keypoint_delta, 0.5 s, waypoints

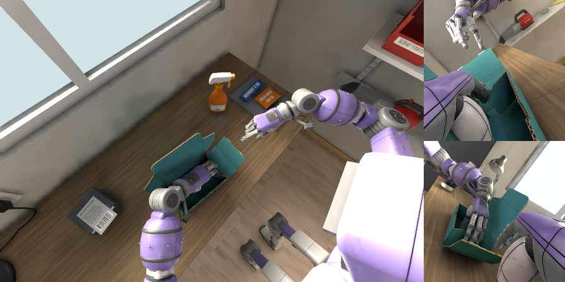R 159 654 299, -40 90 -16, -84 -43 -34, 46, tips 15 4 124, 15 87 125, 6 44 74, -10 41 66. L -13 747 162, 19 96 19, -69 27 -67, 96, tips 15 10 122, 21 -97 126, 4 -106 125, -12 -107 121. Base. Camera 1577, 1 92 40, 100 -1 0

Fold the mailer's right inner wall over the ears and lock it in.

R514555504461483484507500503t501520499i501480499m500500498r500500499 L500509499508499506500496499t503499501i500502501m500500500r500500500
